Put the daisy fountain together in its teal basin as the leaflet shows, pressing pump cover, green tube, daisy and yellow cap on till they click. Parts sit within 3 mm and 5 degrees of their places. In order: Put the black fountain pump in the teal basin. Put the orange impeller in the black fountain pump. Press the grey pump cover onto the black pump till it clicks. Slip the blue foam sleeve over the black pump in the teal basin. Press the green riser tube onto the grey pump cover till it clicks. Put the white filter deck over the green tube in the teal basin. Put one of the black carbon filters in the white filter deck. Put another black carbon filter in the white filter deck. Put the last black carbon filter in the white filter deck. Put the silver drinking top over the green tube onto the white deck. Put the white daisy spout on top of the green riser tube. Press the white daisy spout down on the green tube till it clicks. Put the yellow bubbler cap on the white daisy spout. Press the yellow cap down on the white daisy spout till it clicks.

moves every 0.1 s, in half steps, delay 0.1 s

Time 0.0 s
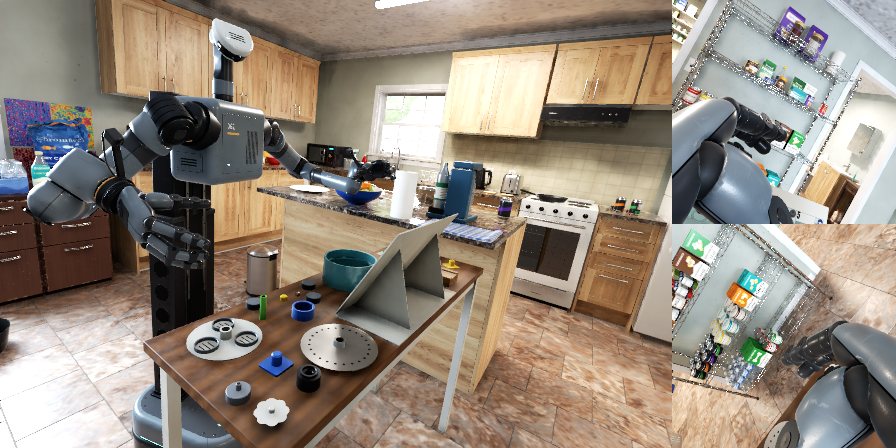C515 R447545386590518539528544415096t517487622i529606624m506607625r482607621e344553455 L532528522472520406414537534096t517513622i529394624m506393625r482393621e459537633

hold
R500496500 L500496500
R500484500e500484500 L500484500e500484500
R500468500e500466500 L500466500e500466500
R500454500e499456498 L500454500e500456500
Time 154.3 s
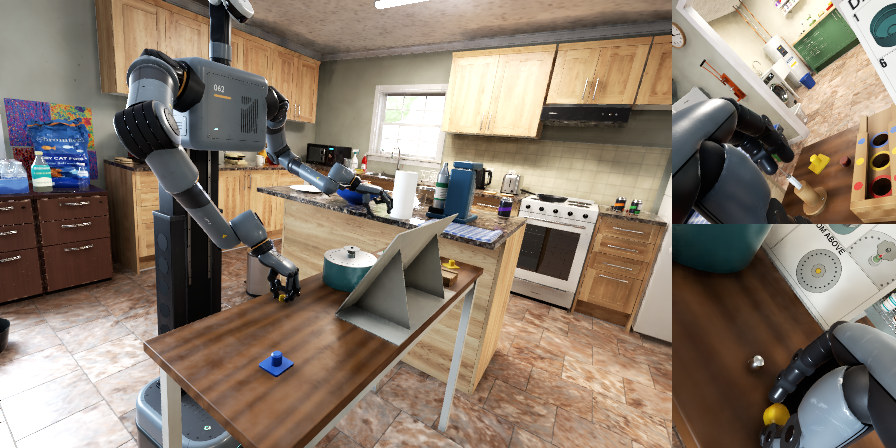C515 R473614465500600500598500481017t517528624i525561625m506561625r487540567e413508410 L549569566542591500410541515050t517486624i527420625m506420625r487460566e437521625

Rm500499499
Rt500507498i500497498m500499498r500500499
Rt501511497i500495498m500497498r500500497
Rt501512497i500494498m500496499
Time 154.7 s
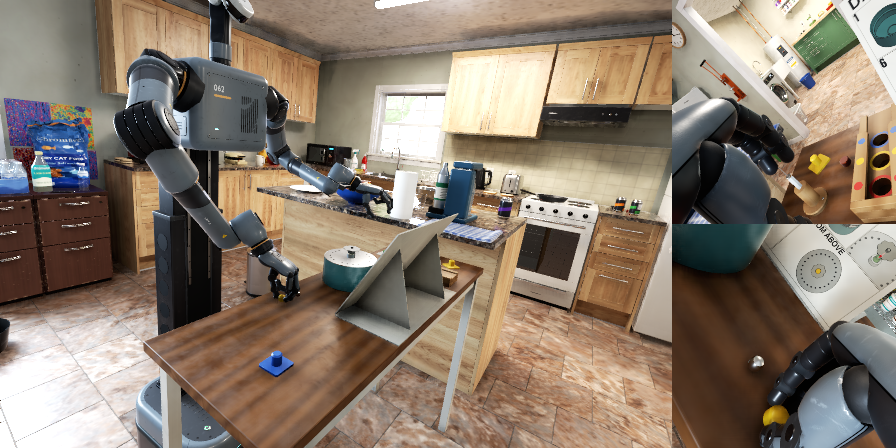C515 R473614465500600500598500481015t517529624i525559625m506560624r487540567e413508410 L549569566542591500410541515050t517486624i527420625m506420625r487460566e437521625

Rm500495498r500500497
Rr500500497
Rr500500497
hold
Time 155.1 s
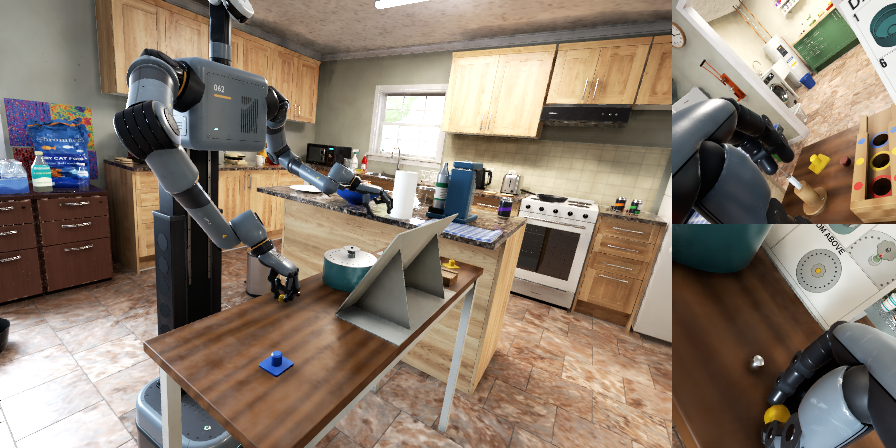C515 R473614465500600500598500481013t517530623i525559625m506560624r487540562e413508410 L549569566542591500410541515050t517486624i527420625m506420625r487460566e437521625

R501496502r500500497
R504484507
R513468515
R522446527r500501498e524474497
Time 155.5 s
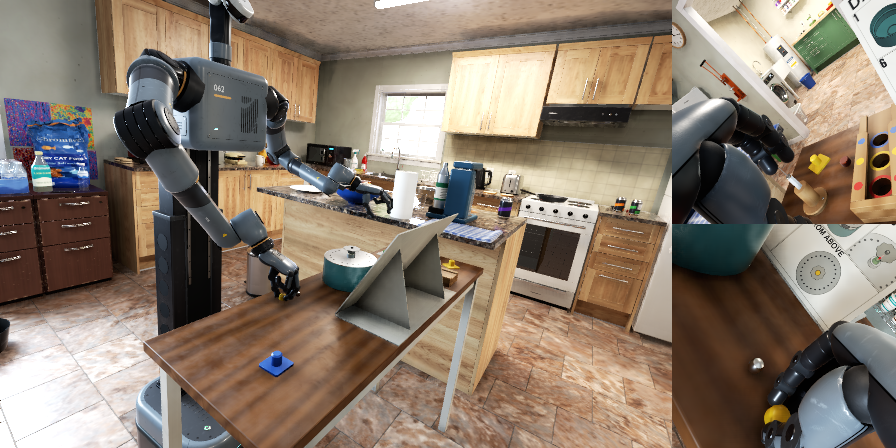C515 R473612466500600500598500481013t517530623i525559625m506560624r487540559e413506410 L549569566542591500410541515050t517486624i527420625m506420625r487460566e437521625

R533424536500498500500e535462498
R541414542500492500500e540456503
R551412546500486500500r500501499e546450507
R564424548498480501500e553452516
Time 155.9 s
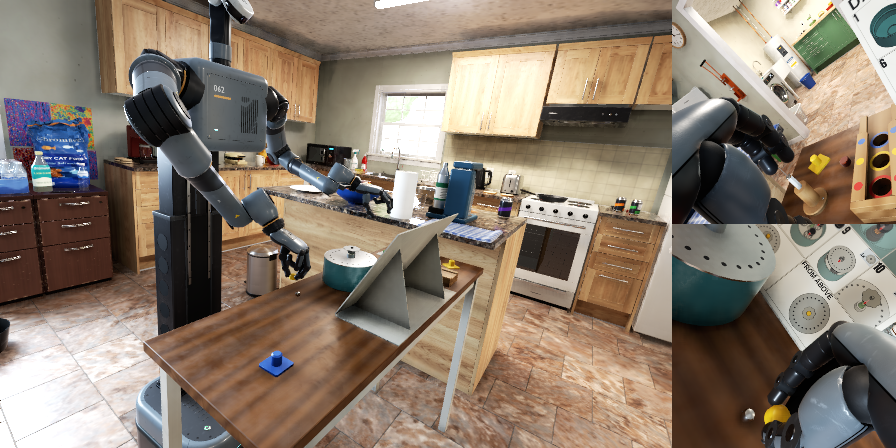C515 R482595474500600500599500485013t517530623i525559625m506560624r487541557e422497410 L549569566542591500410541515050t517486624i527420625m506420625r487460566e437521625

R579438550500476500500e560456526
R592462550500478500500e566468539
R597478555500480500500e567480551
R591480563501478502500e562482557
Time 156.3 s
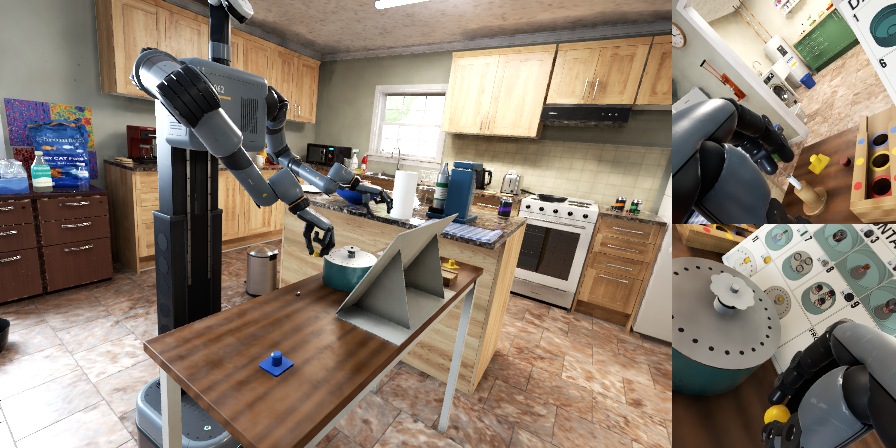C515 R500584485500600500600500502013t517530623i525559625m506560624r487542557e436490419 L549569566542591500410541515050t517486624i527420625m506420625r487460566e437521625

R582476572503476503500e560480562
R567478578503478503500e555482565
R552484577503482503500e549484567
R538498558503490503500
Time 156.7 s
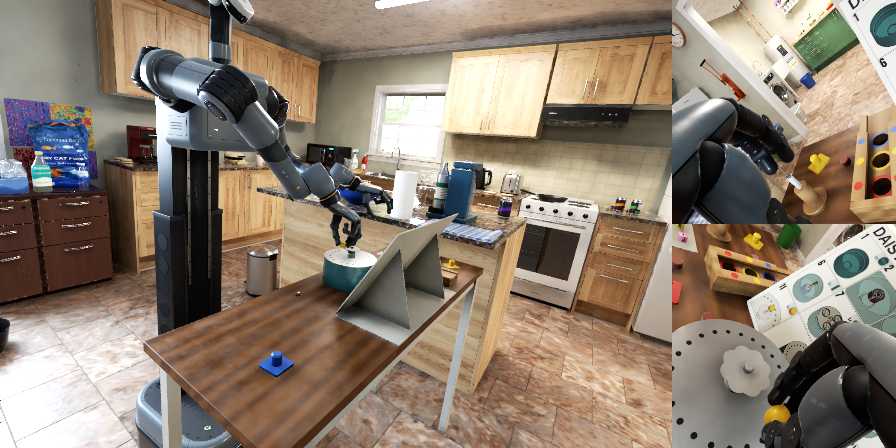C515 R517580501497600501598503519013t517530623i525559625m506560624r487542557e449485433 L549569566542591500410541515050t517486624i527420625m506420625r487460566e437521625

R525512536502496501500
R511512518
R503504503499500498500
hold
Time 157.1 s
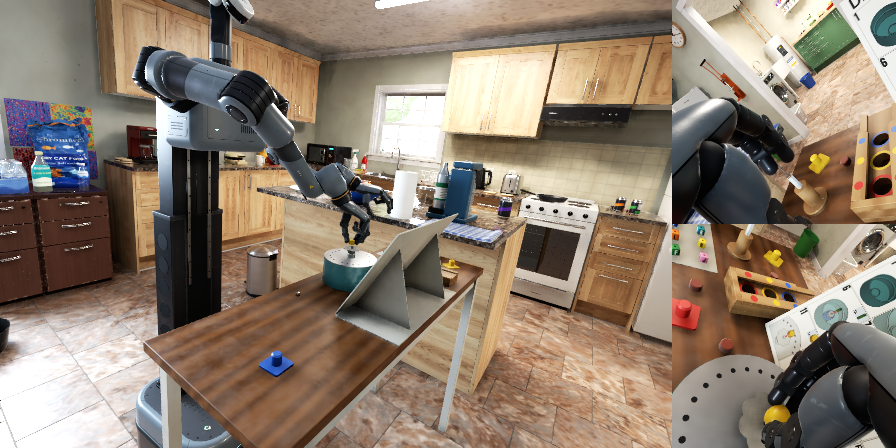C515 R521581509495600502597504522013t517530623i525559625m506560624r487542557e451487439 L549569566542591500410541515050t517486624i527420625m506420625r487460566e437521625

hold
R500502500
R500506500499500498500
R502508499499500496500
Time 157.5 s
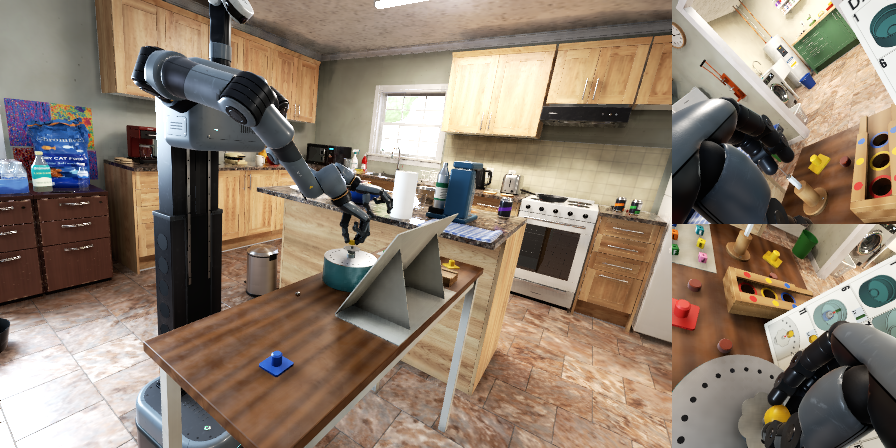C515 R521581508496600502597503522013t517530623i525559625m506560624r487542557e451488439 L549569566542591500410541515050t517486624i527420625m506420625r487460566e437521625

R502508499
R500510500
R498510501
R498508501
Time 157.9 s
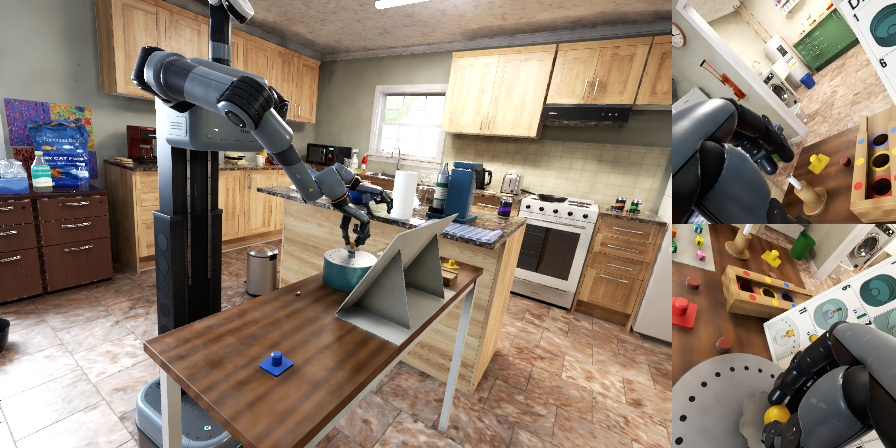C515 R522583508497600501598502522013t517530623i525559625m506560624r487542557e451490439 L549569566542591500410541515050t517486624i527420625m506420625r487460566e437521625

R500508500
hold
R500504500
R499506498
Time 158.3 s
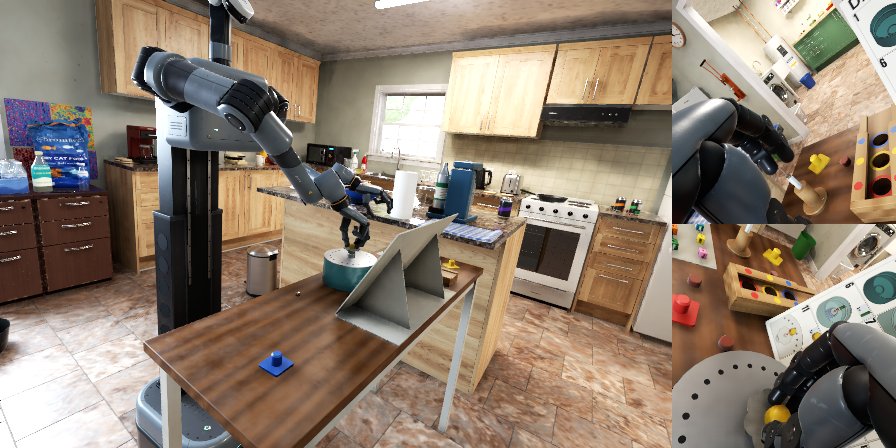C515 R522584508498600501598502522013t517530623i525559625m506560624r487542557e451491439 L549569566542591500410541515050t517486624i527420625m506420625r487460566e437521625

R500506500
R500508500
hold
Rt502511497m500497499r500501499
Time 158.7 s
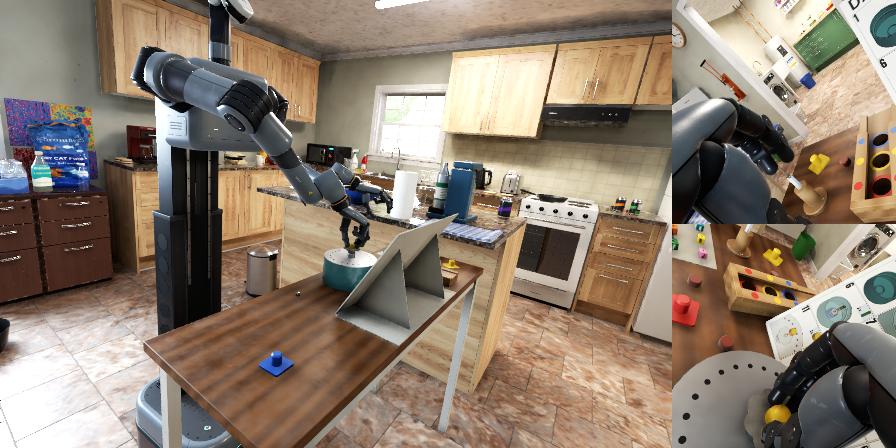C515 R522585509498600501598502522013t517530623i525558625m506559624r487542557e451491440 L549569566542591500410541515050t517486624i527420625m506420625r487460566e437521625

hold
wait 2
R499508498
R499510498
hold
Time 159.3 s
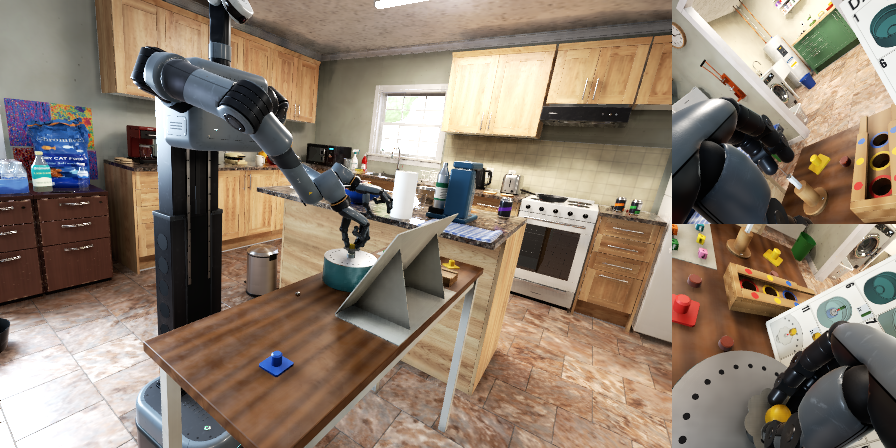C515 R522585509498600502598502522013t517530623i525558625m506560624r486543556e451491440 L549569566542591499410541515050t517486624i527420625m506420625r487460566e437521625

R498512499
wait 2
R499508498
R499506498
R499502498
hold
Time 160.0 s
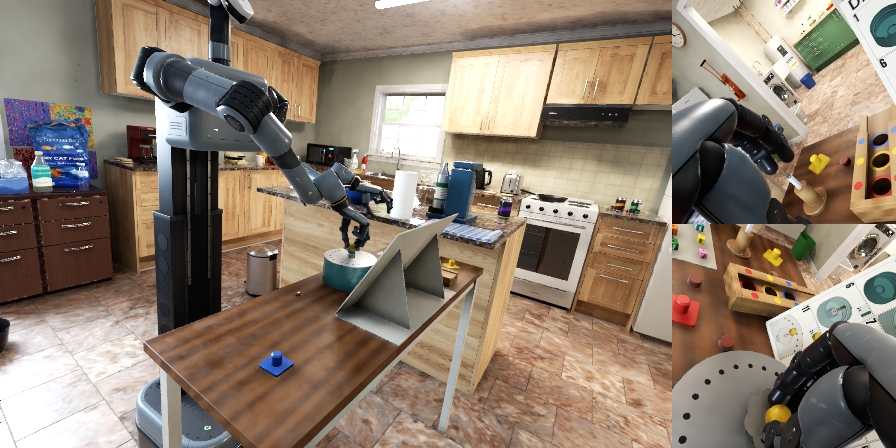C515 R522585508498600502598502522013t517530623i525559625m506560624r486543556e451491439 L549569566542591500410541515050t517486624i527420625m506420625r487460566e437521625

R500502500
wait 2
Rt501508498i500496498m500497499
Rt500503500i500498500m500499500
Rt500499500i500501500m500501500
Rt500499500i500501500
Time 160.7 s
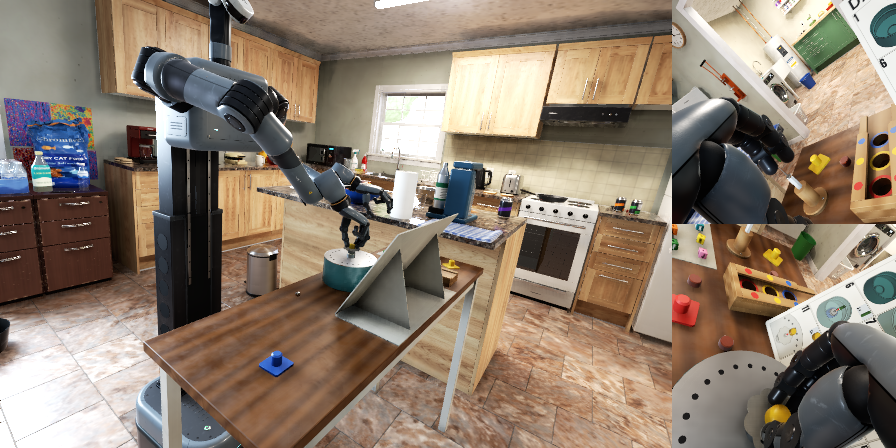C515 R522585509498600501598502522015t517529624i525559625m506560624r486543556e451491439 L549569566542591500410541515050t517486624i527420625m506420625r487460566e437521625

Rt500498500i500502500m500502500
Rt500498500i500503500m500503500
Rt500495500i501508500m500507500r500499502
Rt500495500i501512500m500507500r500498506
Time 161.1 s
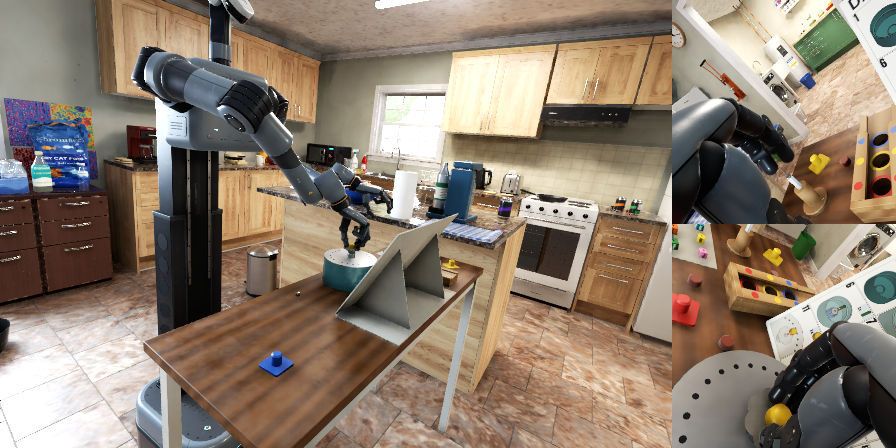C515 R522585509498600501598502522021t517526624i525562625m506564624r486543556e451491439 L549569566542591500410541515050t517486624i527420625m506420625r487460566e437521625

Rt500495500i501512500r500497506
Rt500498500i501509500r500498506
Rt500501500r500499505
Ri500501500m500501501
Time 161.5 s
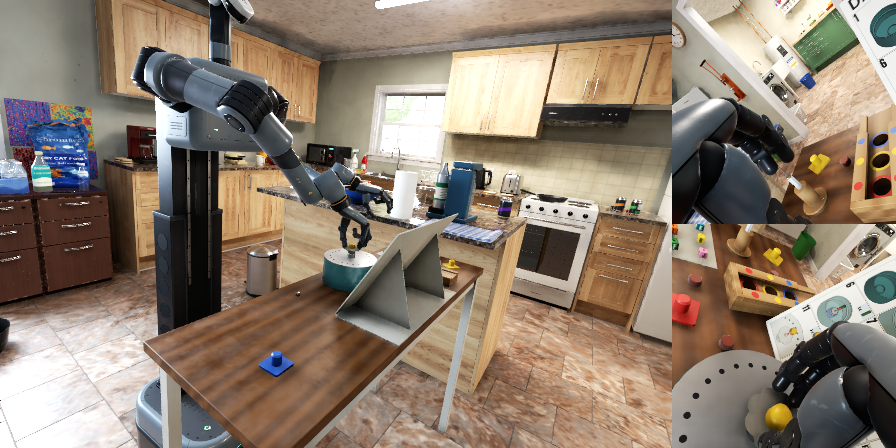C515 R522585508498600501598502522034t517522624i526575625m506569624r487540564e451491439 L549569566542591500410541515050t517486624i527420625m506420625r487460566e437521625

Ri500496500
Rt500505499i500499500m500499500
Rt500508499i500498500m500498499r500501499
R500498500t500499500i500498500m500502500r500500501
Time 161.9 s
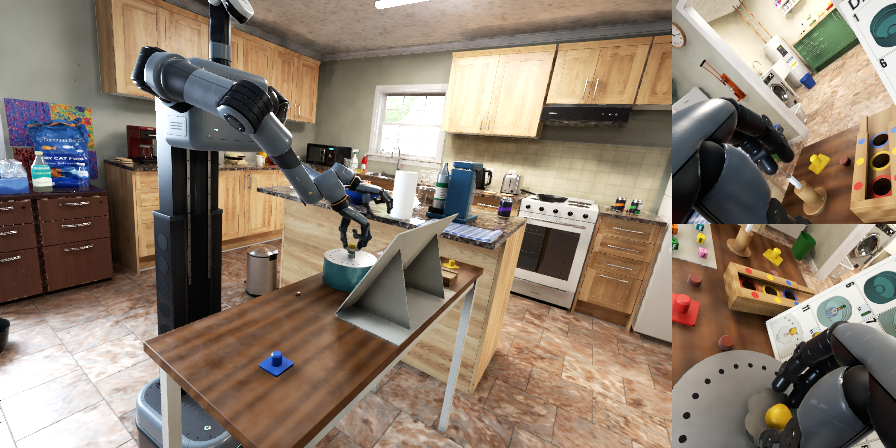C515 R522585508498600501598502522028t517527623i526573625m506568624r487540566e451491439 L549569566542591500410541515050t517486624i527420625m506420625r487460566e437521625

R499482498i500497500r500500501
R497468497
R487472491499500498500e497472482
R477486486497500497500e491484478
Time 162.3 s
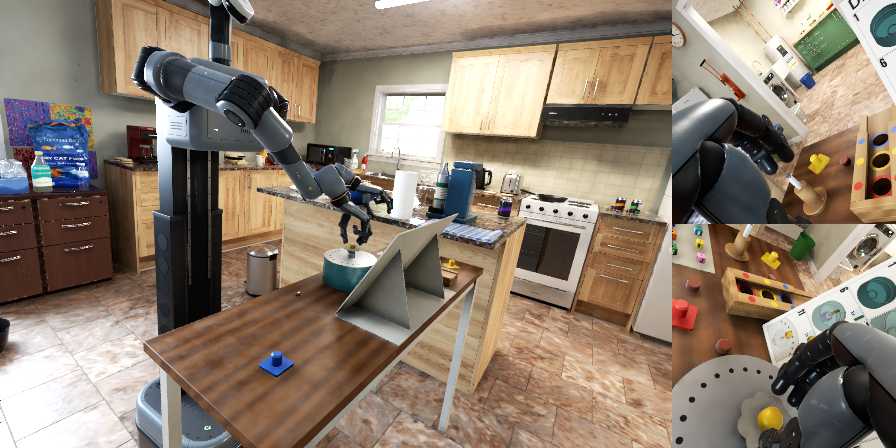C515 R521580508498600501598501522031t517523623i526570624m506570624r487540567e450487437 L549569566542591499410541515050t517486624i527420625m506420625r487460566e437521625

R475500485e487500477
R479506485499500498500e489508482
R489506491e493504490
hold
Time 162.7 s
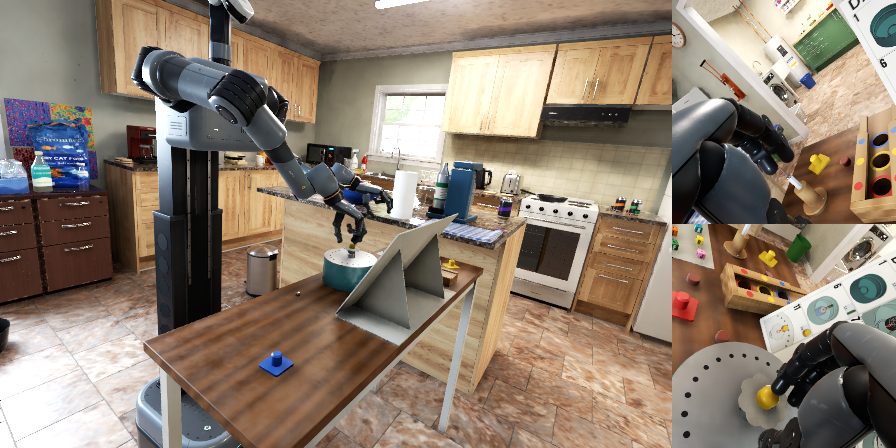C515 R516580505500600500598500522031t517523623i526570624m506570624r487540567e448488433 L549569566542591500410541515050t517486624i527420625m506420625r487460566e437521625

hold
hold
hold
R499502498
R499506498
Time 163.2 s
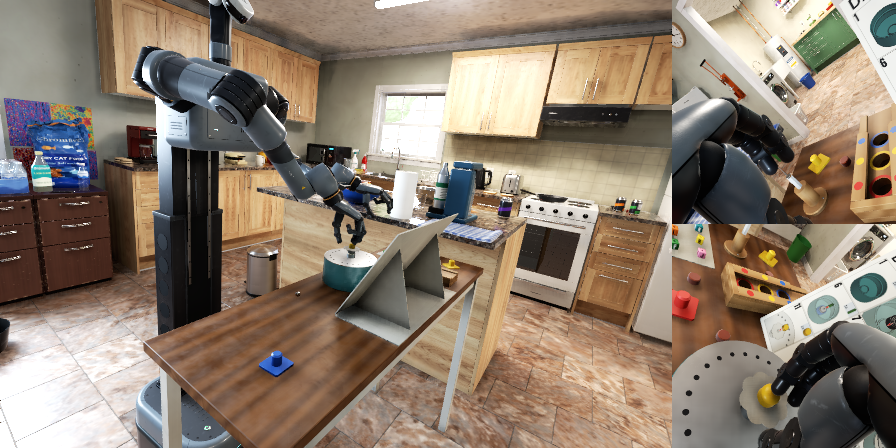C515 R516580505500600500598500522031t517523623i526570624m506570624r487540567e448488433 L549569566542591499410541515050t517486624i527420625m506420625r487460566e437521625

R498506501
R498506501
R498508501
hold
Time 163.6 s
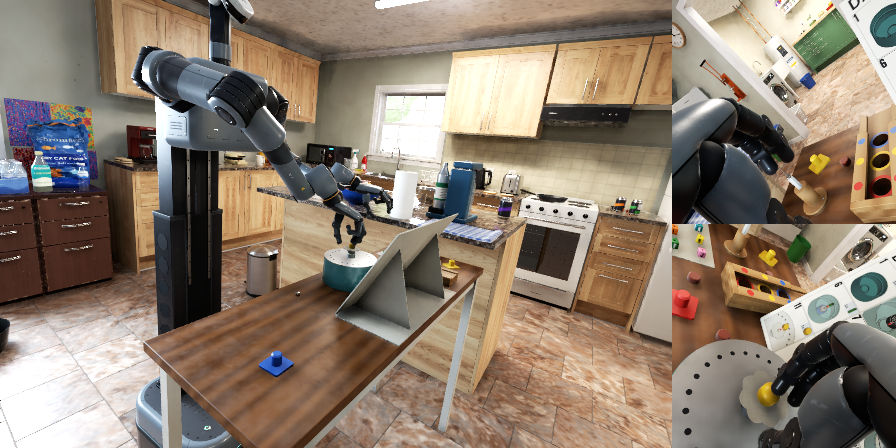C515 R516581505500600500598500522030t517523623i526569624m506570624r487540567e448489433 L549569566542591500410541515050t517486624i527420625m506420625r487460566e437521625

R498510499
R499512498i500501501
R499512498
R498512499i500502501
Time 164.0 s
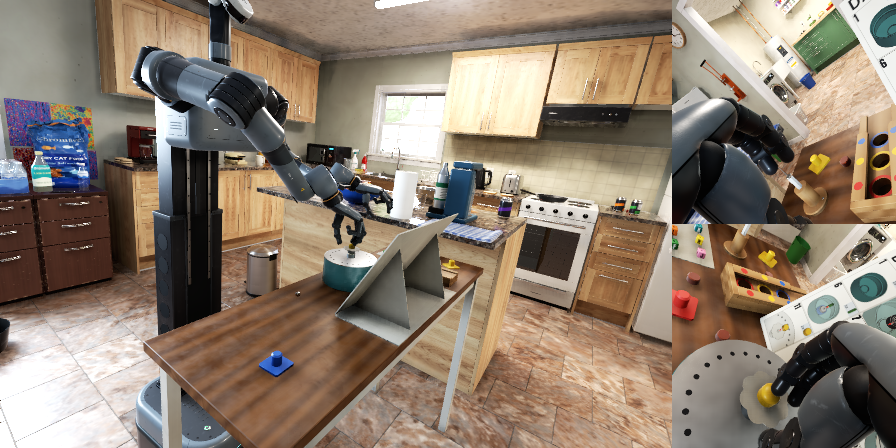C515 R517581505501600500598499522030t517523623i525568624m506570624r487540567e448489433 L549569566542591500410541515050t517486624i527420625m506420625r487460566e437521625

R498514499i500503501
hold
R500500500500500500500i500504501
R499500498499500502500
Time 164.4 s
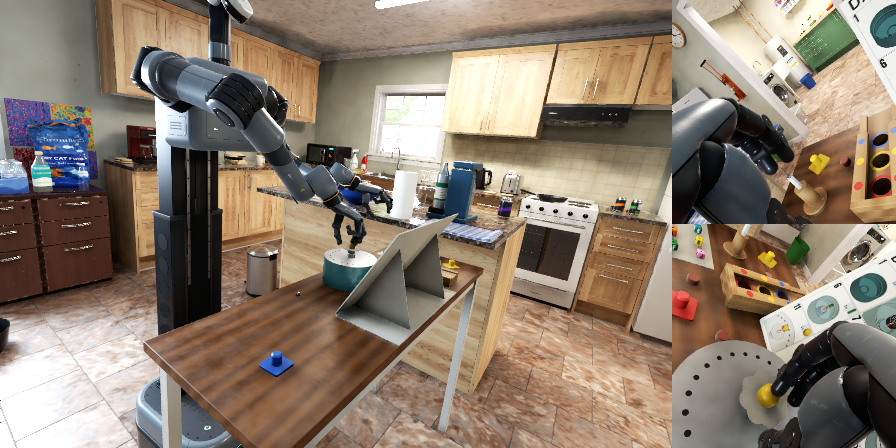C515 R517581505501600501598499522030t517523623i525569625m506570624r487540567e447490433 L549569566542591500410541515050t517486624i527420625m506420625r487460566e437521625

R500502500499500502500
Ri500500499
R498502501
Ri500499500
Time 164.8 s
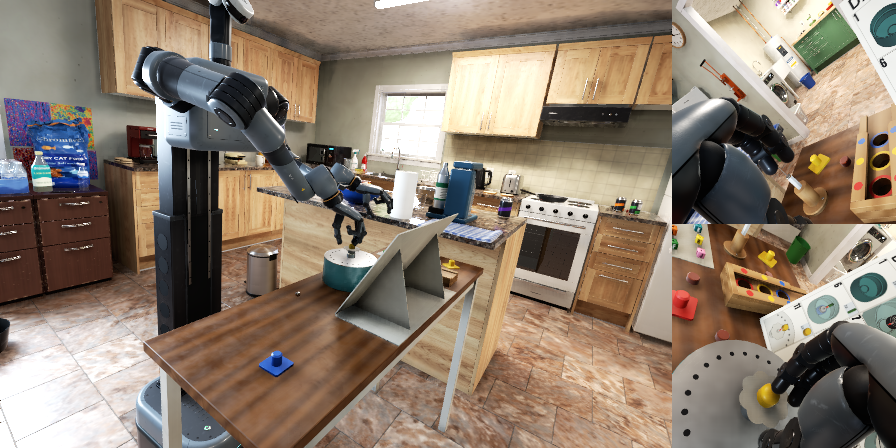C515 R517581505501600500598499522032t517523623i526571625m506570624r487540567e448489433 L549569566542591499410541515050t517486624i527420625m506420625r487460566e437521625

hold
R496494495t500495500i500505500m500505500
R489480484499502498500t500490500i501510500m500510500
R477470465500508494500
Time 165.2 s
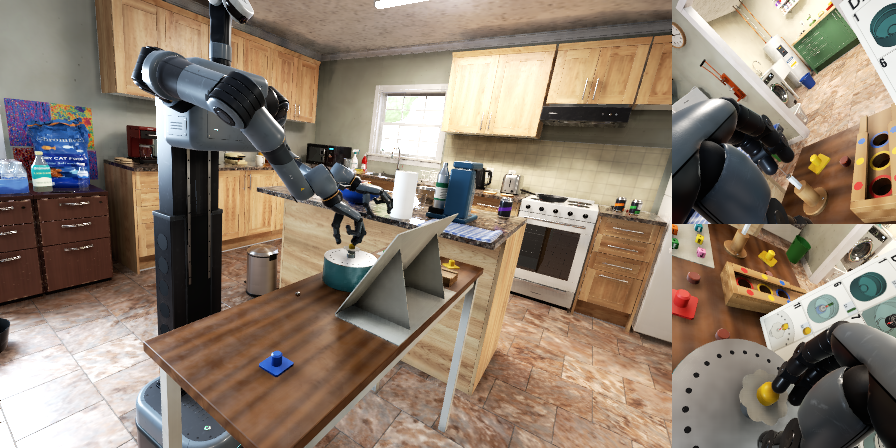C515 R516579503501600500598499521041t517519624i526576625m506576624r487540567e447488431 L549569566542591499410541515050t517486624i527420625m506420625r487460566e437521625

R460478435501512489500t500495500i500504500e452498435
R444492410502516485500m500501500e429508421
R437502398501520483500e412518419
R436508396501520483500e404522428
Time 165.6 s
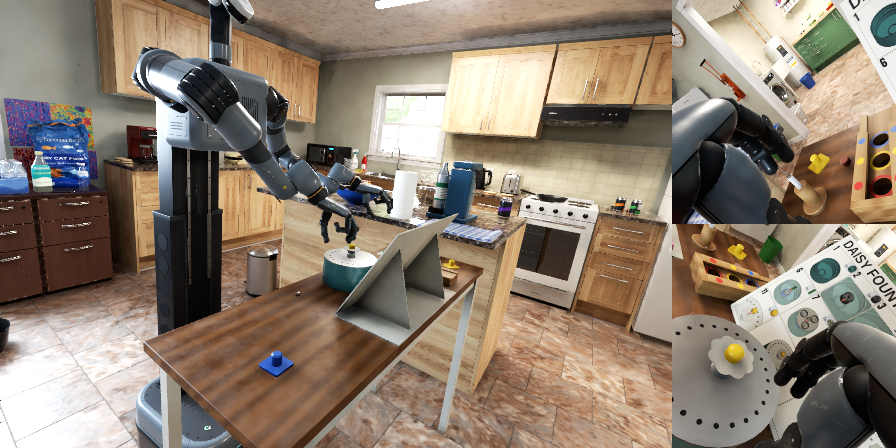C515 R505576486512599500599488510051t517514623i527581625m506580624r487540567e432489415 L549569566542591499410541515050t517486624i527420625m506420625r487460566e437521625

R437510398499520482500e398520436
R437510398499520482500e397516449
R437510398497520482500e398508457
R437508398495520483500e401502467
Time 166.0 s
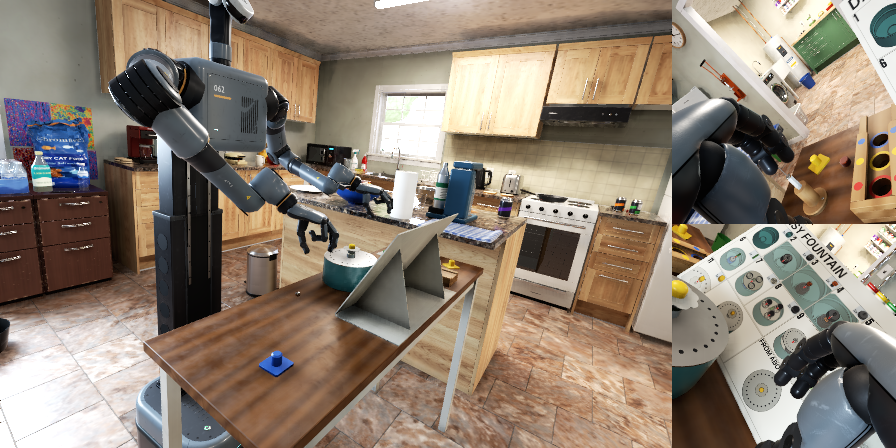C515 R492578463526597496597474495051t517513624i527581625m506580624r487540567e410492403 L549569566542591499410541515050t517486624i527420625m506420625r487460566e437521625

R437508398495520483500e405494474
R438510402494520485500e413492482
R446510414494518487500e428492490
R457508431495514489500e446492495
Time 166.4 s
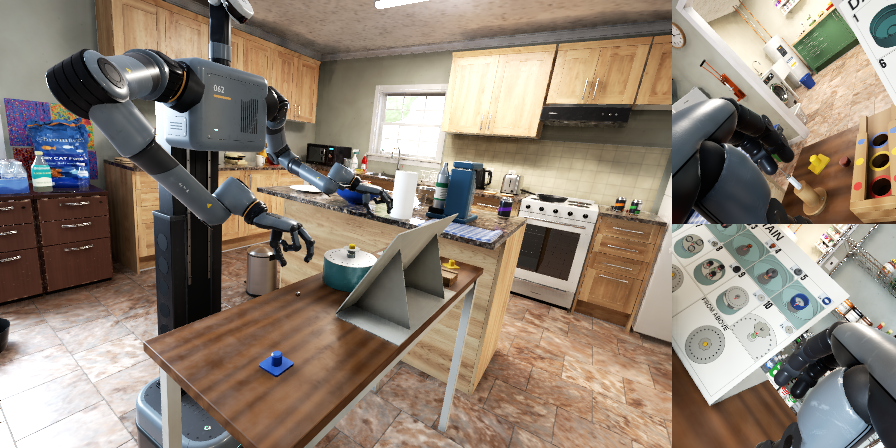C515 R479579442536593488591463482051t517513624i527581625m506580624r487540567e391491399 L549569566542591500410541515050t517486624i527420625m506420625r487460566e437521625

R471506452496510493500e466494497
R484504473496506495500e483498499
R495500489
hold
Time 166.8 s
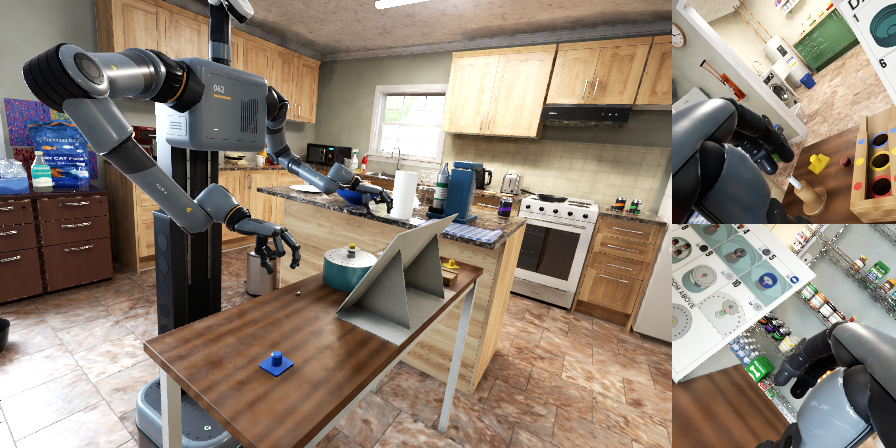C515 R475580435539591483588458479051t517513624i527581625m506580624r487540567e386490399 L549569566542591500410541515050t517486624i527420625m506420625r487460566e437521625

hold
hold
hold
hold
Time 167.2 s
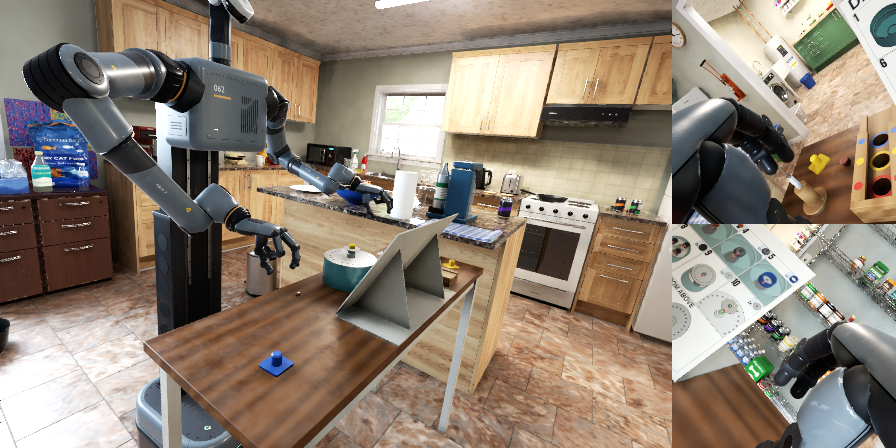C515 R475580435539591483588458479051t517513624i527581625m506580624r487540567e386490399 L549569566542591500410541515050t517486624i527420625m506420625r487460566e437521625

hold
hold
hold
hold
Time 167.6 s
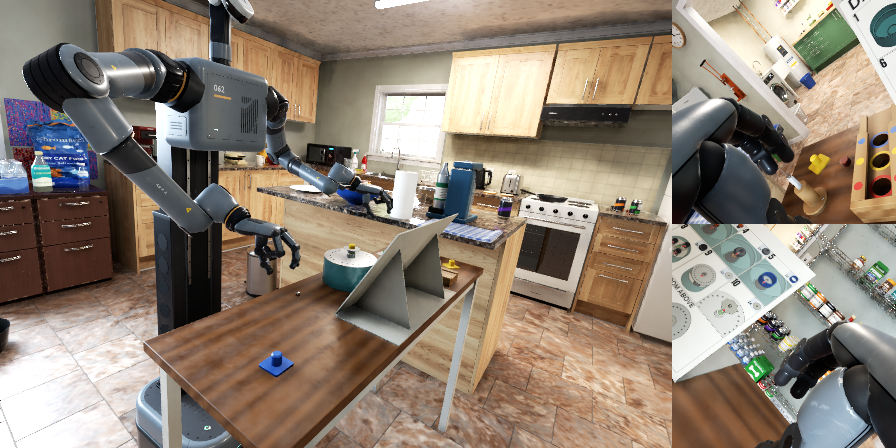C515 R475580435539591483588458479051t517513624i527581625m506580624r487540567e386490399 L549569566542591500410541515050t517486624i527420625m506420625r487460566e437521625

done
